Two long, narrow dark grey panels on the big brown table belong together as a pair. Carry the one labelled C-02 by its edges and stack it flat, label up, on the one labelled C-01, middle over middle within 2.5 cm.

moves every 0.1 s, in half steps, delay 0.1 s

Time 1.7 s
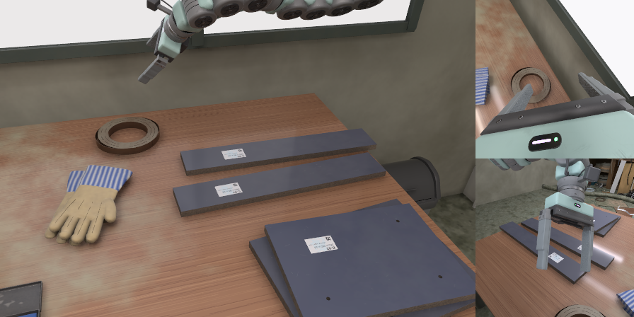C536 R444625525443572539507456590110e535577522

hold
R512508499500498500500
R529518500497496499500
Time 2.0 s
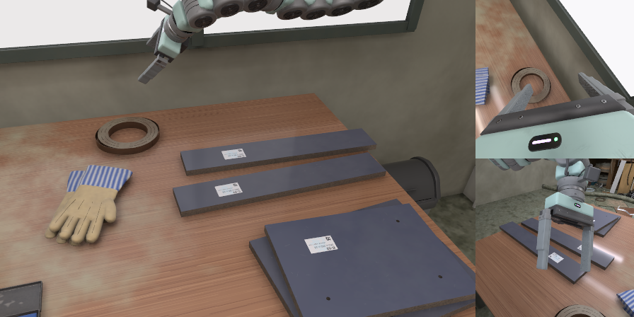C536 R445625524443572539506456590110e535577522

R552534498494492499500
R571548495493488497500
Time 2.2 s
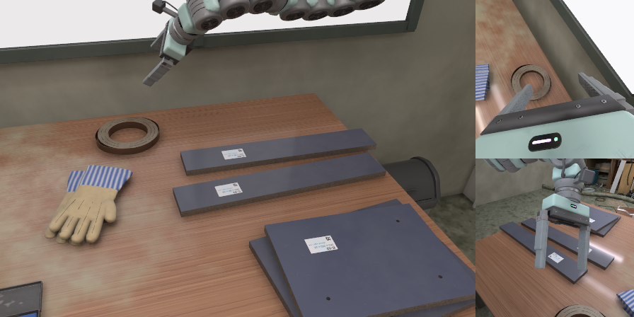C536 R450628524442573536504458591110e539580527

R591558491492486496500
R599558488491486494500
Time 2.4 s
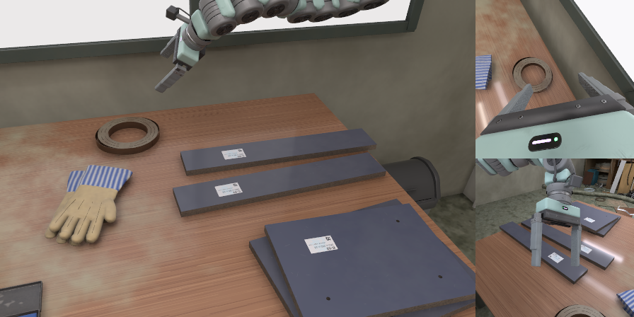C536 R459634523441574532499460592110e546584534

R602556486490486492500
R604554485487488492500
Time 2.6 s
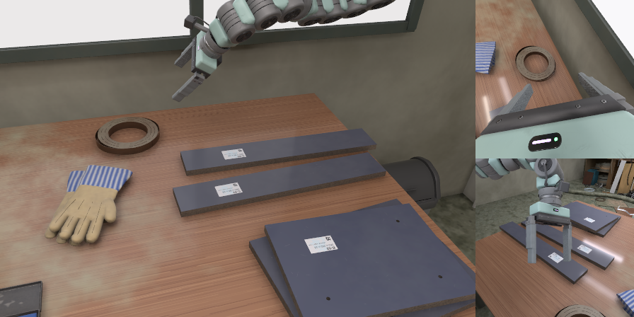C536 R470640522441577526493463593110e553587540

R607552482486490490500e577532542
R607550480488490489500e577530534
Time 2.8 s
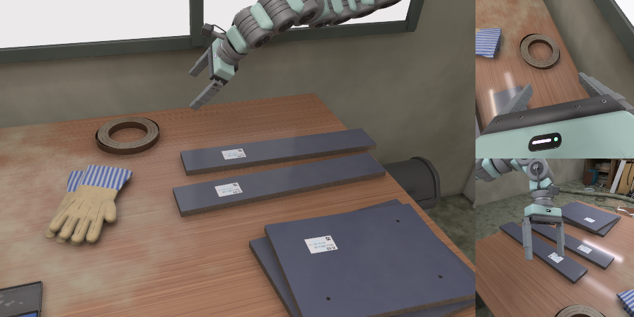C536 R478644521442579522490467594110e557589543

R607548480487490487500e578526532
R607544480485492489500
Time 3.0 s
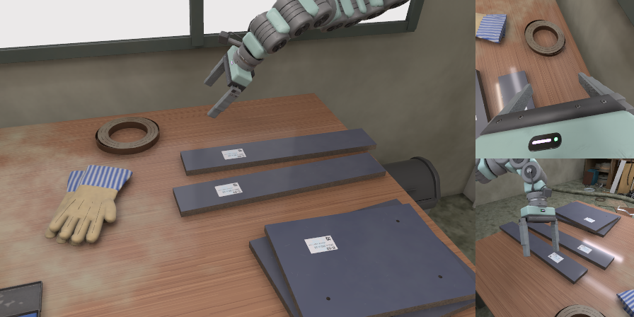C536 R492650518445582514484473595110e569593548

R609542479485492489500
R610540473485492489500
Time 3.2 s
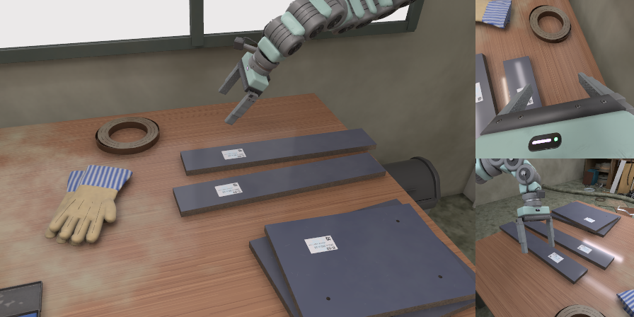C536 R501653516447584510482477596110e574594549

R611540470485494489500e579518516
R609540469484494487500e580518513
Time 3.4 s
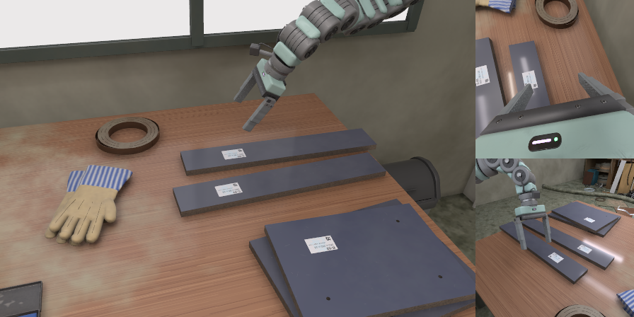C536 R512657514450587505478483596110e582596552

R605538469484494487500e577514513
R599538471485496489500
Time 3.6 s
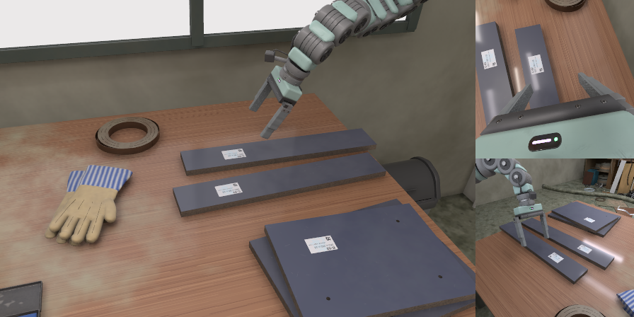C536 R524661510454589498476489596110e590598553

R584532474488496489500
R563524479489496491500
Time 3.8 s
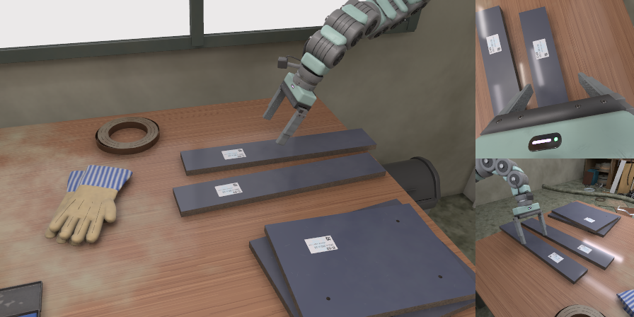C536 R536666507459591493474496596110e601599555

R534514486491498494500
R515508494
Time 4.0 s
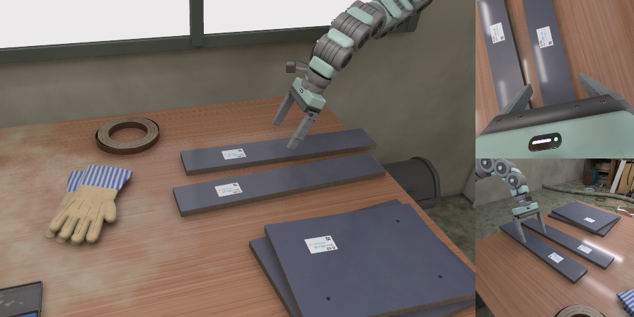C536 R540667505460591490473499596110e602599556

R502502499
hold
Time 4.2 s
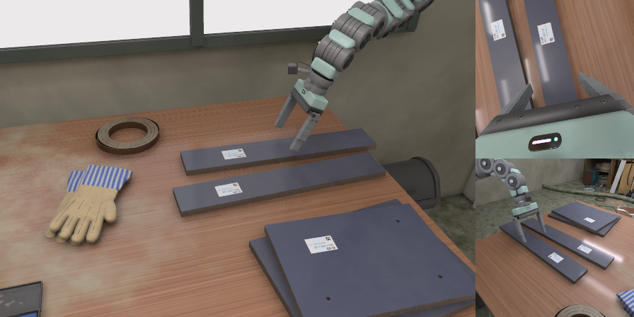C536 R541668505461591489473500596110e604599556

hold
R501508502
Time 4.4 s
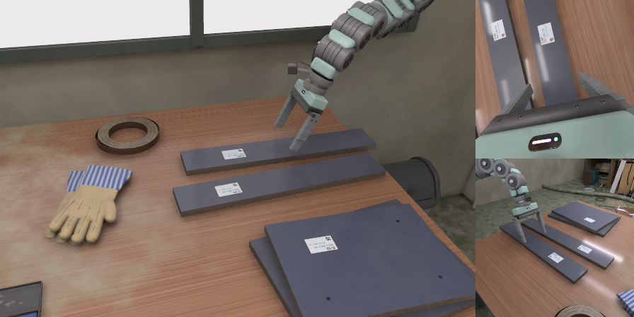C536 R540668505461591489473500596110e604599556

R499522503500498500500
R499534503
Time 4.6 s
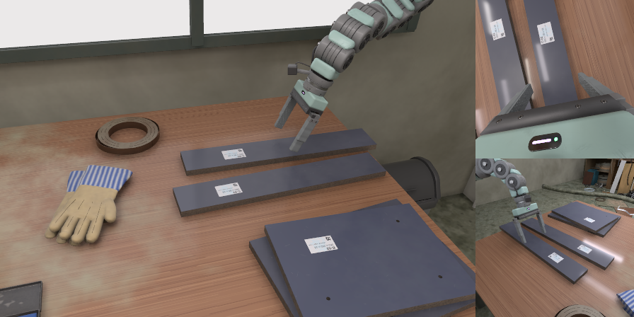C536 R541670505461591489472500596110e603600557

R498538501
R502534499e501516497
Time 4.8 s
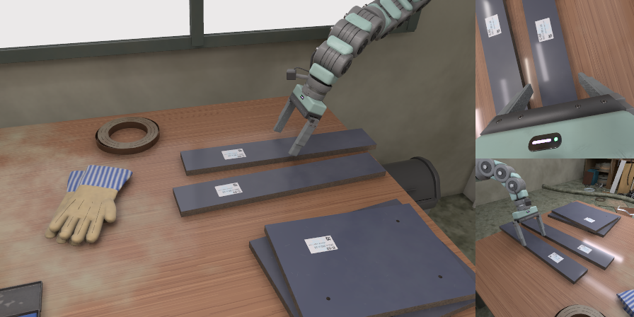C536 R540674505461591488472500596110e603601558

R502526499500500500460
R503518501500500500460
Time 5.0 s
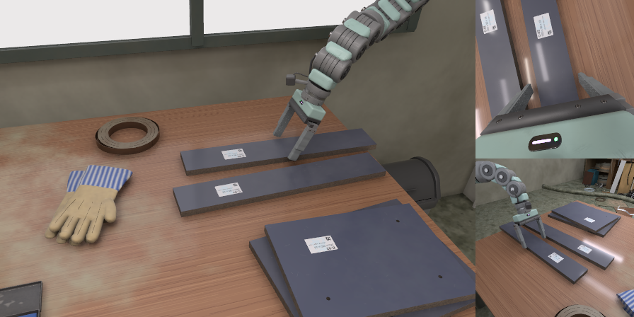C536 R541677505461591488472500596110e603603557

R498510501500500500460
R500506500
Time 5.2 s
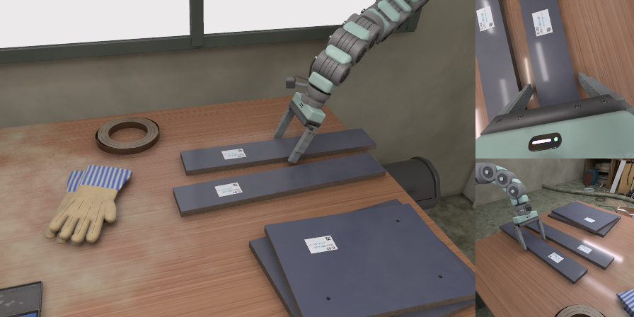C536 R541678505461591489472500596110e603603557

hold
R502500499500500500460
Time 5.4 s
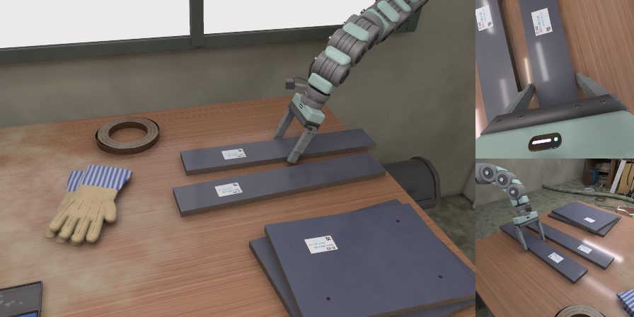C536 R541679505461591489472500596093e603603557

R499498498500500500460
R499498498500500500490
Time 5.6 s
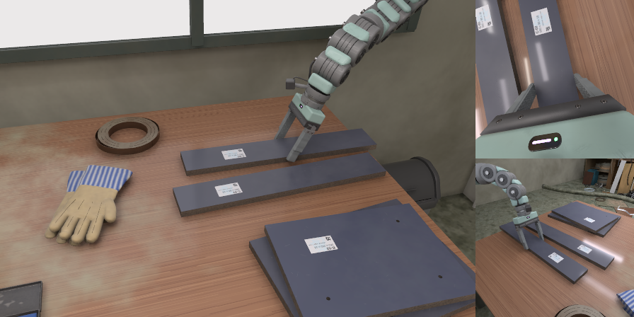C536 R540679505461591489472500596090e603603557

R499498498500500500490
R499498498500500500490
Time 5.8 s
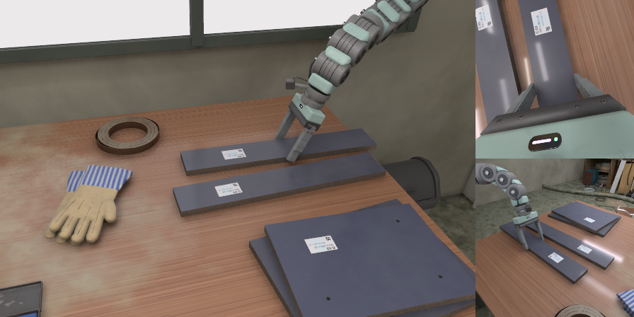C536 R541679505461591489472500596090e603603557

hold
hold
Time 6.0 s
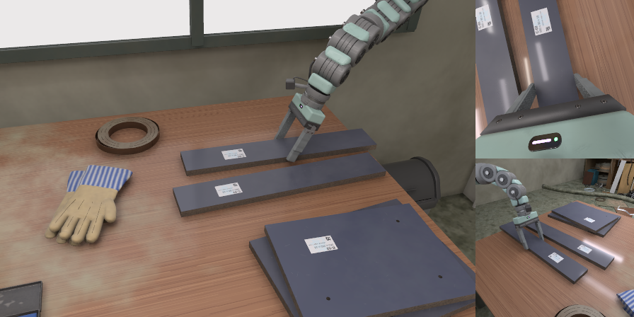C536 R541679505461592489472500596090e603603557

hold
hold
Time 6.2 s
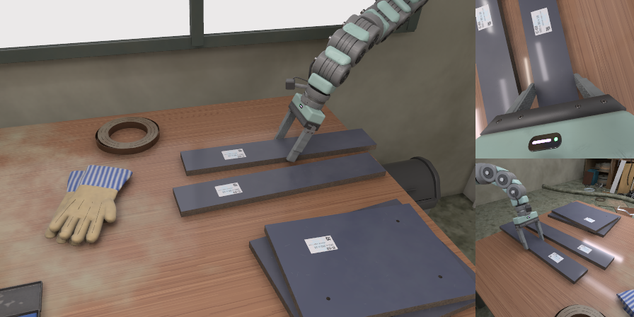C536 R540679505461592489472500596090e603603557

R499482498
R501464497
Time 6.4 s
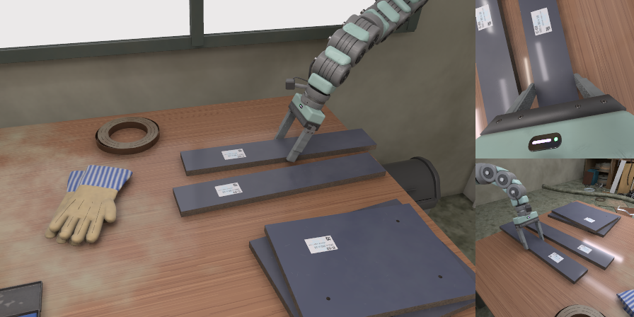C536 R541678505462592489472500596090e602603557

R497444485
R498434472499498503500
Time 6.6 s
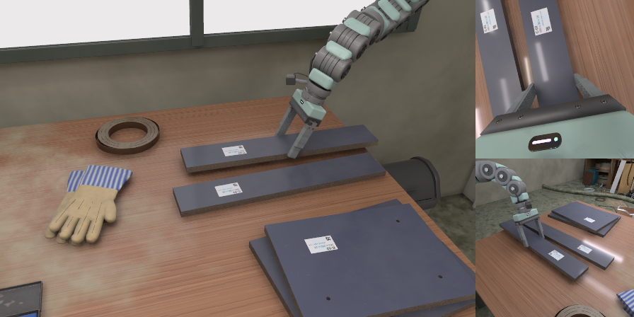C536 R541672504462592489472500596090e602601556

R494444441499496503500e475496464
R493470415e455508446
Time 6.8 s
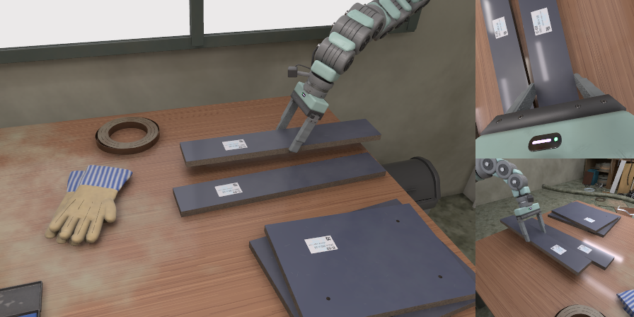C536 R541666499462592489471500596090e600600553

R493486398498494501500e446512435
R497494400e451510432
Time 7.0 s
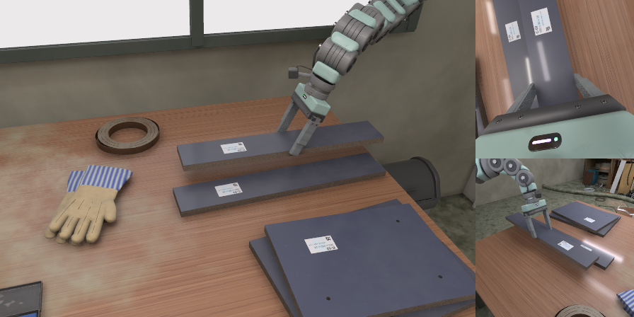C536 R540665491462592489471500596090e597601549

R497500407498494501500e459510433
R497504417e470510438
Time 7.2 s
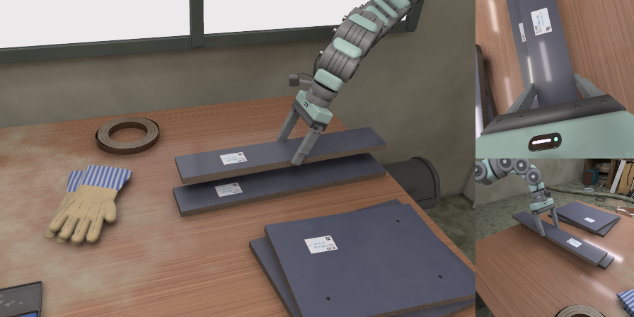C536 R539666479462592488469500595090e589603538

R499510442498496501500e483508458
R499512467498496501500
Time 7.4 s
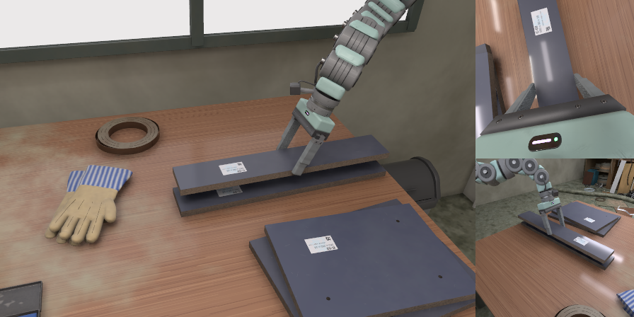C536 R539667472462592487468500595090e587604533

R501508487
hold
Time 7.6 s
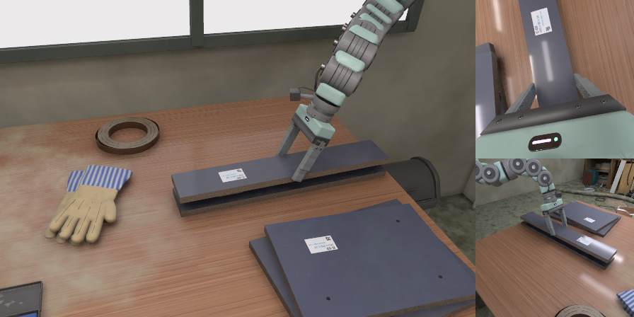C536 R539668470462592486467500594090e586604532

R500496500
hold
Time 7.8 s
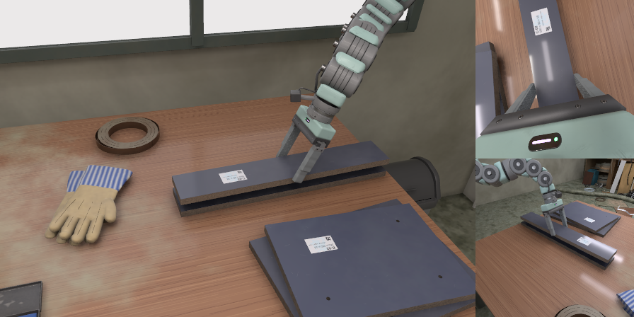C536 R539668470462592486467500594090e586604532

hold
hold
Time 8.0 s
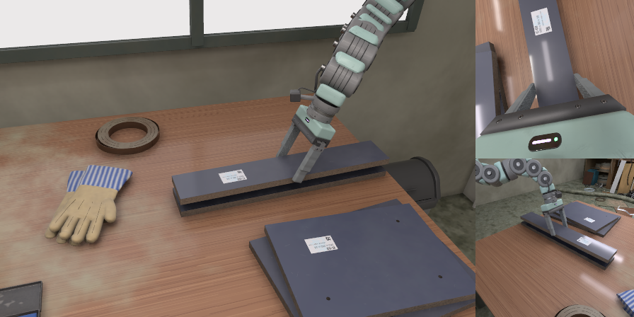C536 R539668470462592486467501594090e586604532

R500508500
R500518500
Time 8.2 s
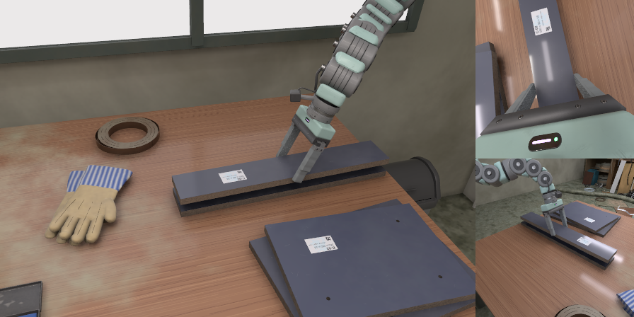C536 R539669470462592486467501594090e586605532

R500518500
R498514501
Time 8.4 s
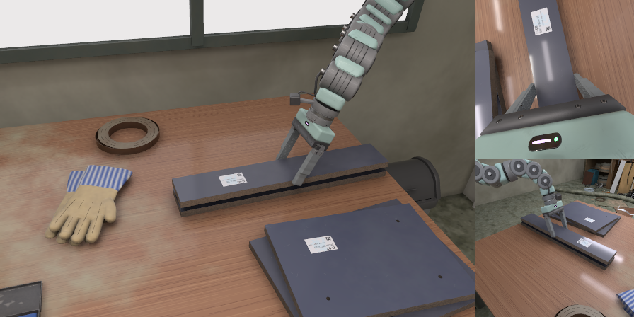C536 R539672470462591486467501594090e586606532

R498510501501500502500
R500510500501500502520
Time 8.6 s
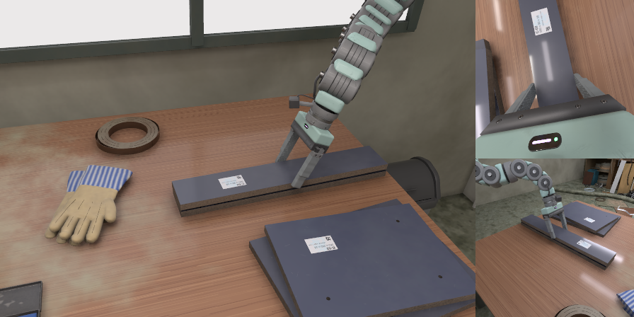C536 R539674470462591486467500594090e586606532

R502504499500500500500
R500500500
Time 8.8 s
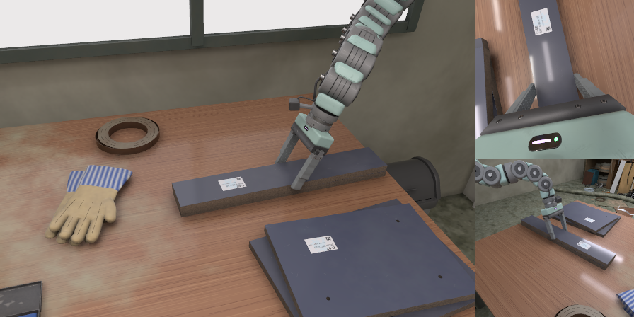C536 R539674470462591486467500594092e586606532

hold
hold
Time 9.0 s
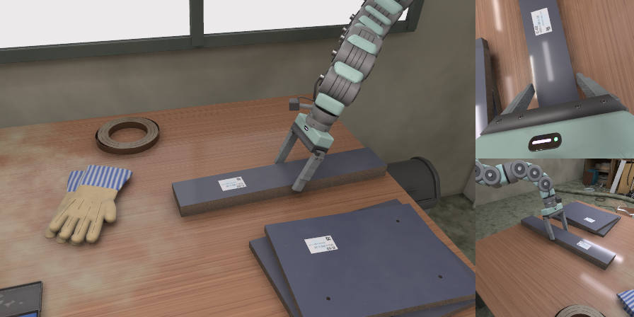C536 R539674470462591486467500594110e586606532

hold
hold
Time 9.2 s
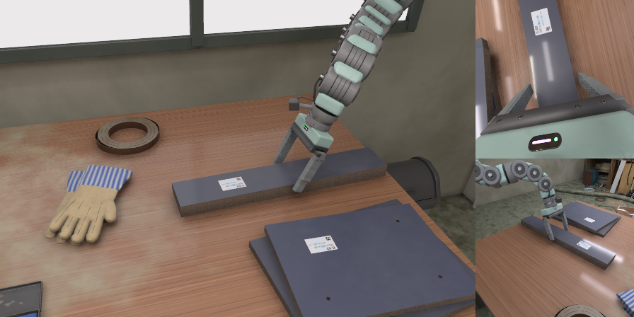C536 R539674470462591486467500594110e586606532

hold
R500486500
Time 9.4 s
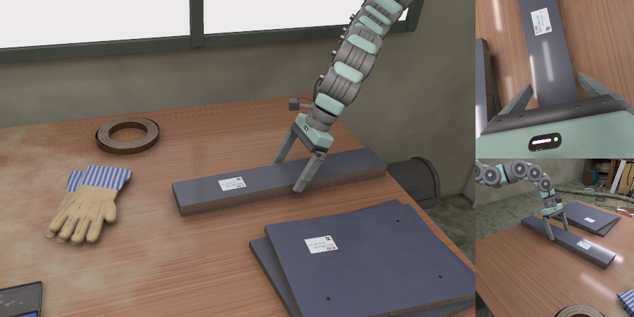C536 R539674470462591486467500594110e586606532

R500470500
R500450500
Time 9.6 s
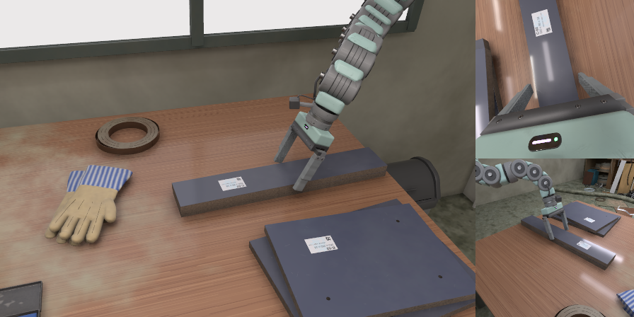C536 R539672470462591486467500594110e586606532

R500438500
R500432500e499480491
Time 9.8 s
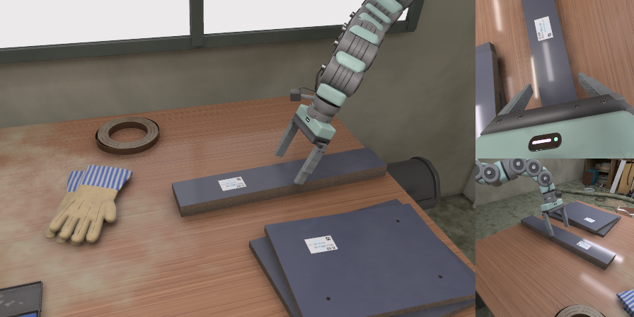C536 R539664470462591486467500594110e585603532

R498434501
R500446500
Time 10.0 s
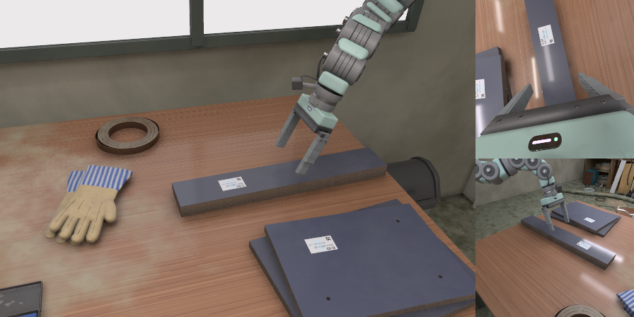C536 R539657470462591486467500594110e586601531

R499458498
R498478501
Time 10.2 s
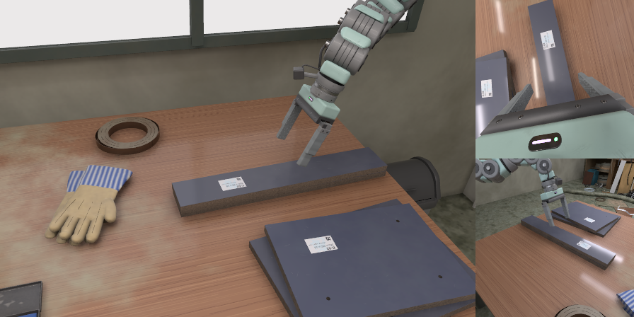C536 R539653470462591486467500594110e585599530

hold
hold
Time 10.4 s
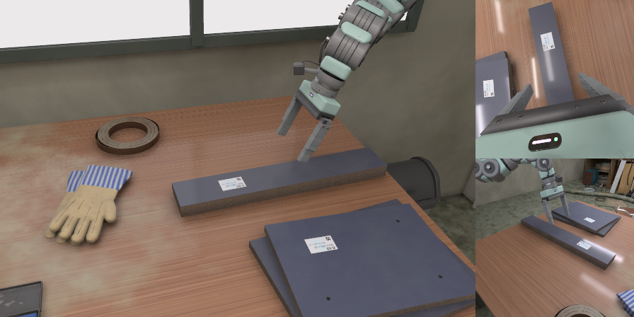C536 R539652470462591487467500594110e585599530

hold
hold
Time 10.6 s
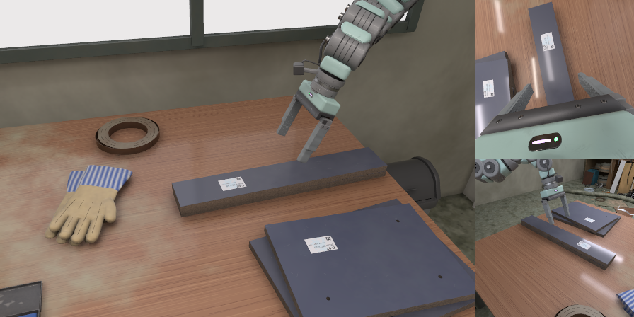C536 R539652470462592487467500594110e585599530

hold
hold
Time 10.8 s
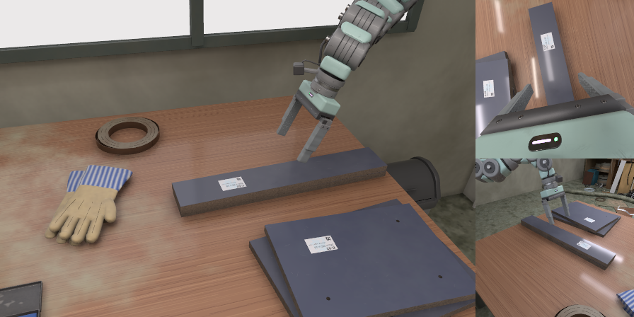C536 R539652470462591487467500594110e585599530

hold
hold
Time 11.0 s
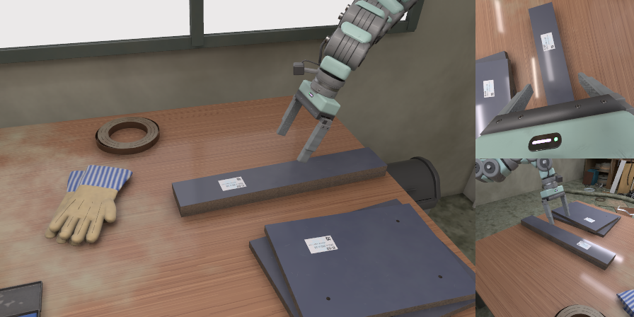C536 R539652470462591486467500594110e585599530

hold
hold
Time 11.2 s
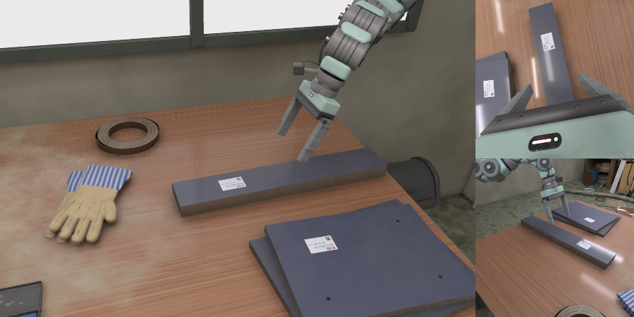C536 R539652470462591486467500594110e585599530

hold
hold
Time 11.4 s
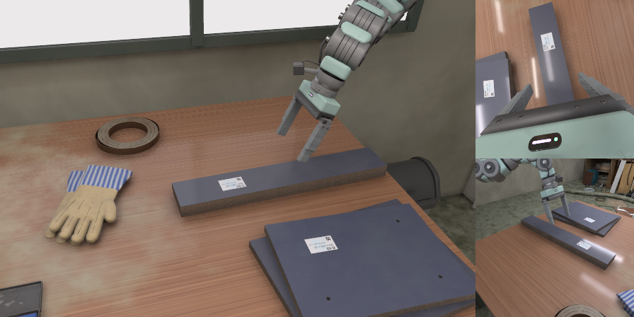C536 R539652470462591486467500594110e585599530

hold
hold
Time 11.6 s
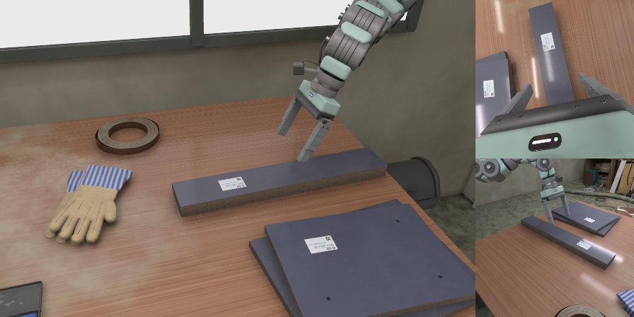C536 R539652470462591486467500594110e585599530

hold
hold
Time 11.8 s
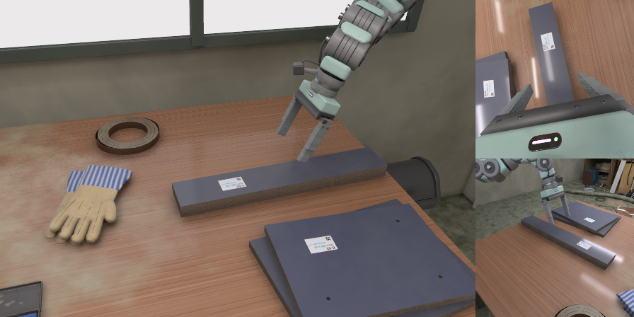C536 R539652470462591486467500594110e585599530

done
